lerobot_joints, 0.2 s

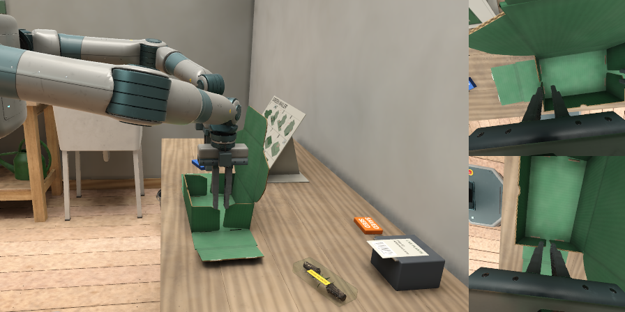R joints 86 29 -101 86 87 -77 -32, 663 -157 87, 0 0 -100, 100 0 0, 18. L joints 89 20 -101 84 -90 78 -115, 659 70 119, 0 0 -100, 1 -100 0, 22. Torso joints 744. Base. Camera 483 -1150 542, 20 93 -30, 98 -19 5
{"right_j1.pos": 85.7, "right_j2.pos": 28.8, "right_j3.pos": -100.8, "right_j4.pos": 86.1, "right_j5.pos": 86.9, "right_j6.pos": -76.6, "right_j7.pos": -32.2, "right_grip.pos": 14, "left_j1.pos": 89.2, "left_j2.pos": 19.5, "left_j3.pos": -101.4, "left_j4.pos": 84.0, "left_j5.pos": -89.9, "left_j6.pos": 78.3, "left_j7.pos": -114.7, "left_grip.pos": 17, "t1.pos": 744.5, "forward.pos": 0.0, "left.pos": 0.0, "turn_left.pos": 0.0}

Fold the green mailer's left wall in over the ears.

{"right_j1.pos": 84.7, "right_j2.pos": 28.4, "right_j3.pos": -101.3, "right_j4.pos": 85.0, "right_j5.pos": 86.5, "right_j6.pos": -75.9, "right_j7.pos": -32.8, "right_grip.pos": 16, "left_j1.pos": 89.2, "left_j2.pos": 28.0, "left_j3.pos": -101.8, "left_j4.pos": 88.5, "left_j5.pos": -90.6, "left_j6.pos": 77.7, "left_j7.pos": -118.6, "left_grip.pos": 10, "t1.pos": 743.6, "forward.pos": 0.0, "left.pos": -0.2, "turn_left.pos": 0.0}
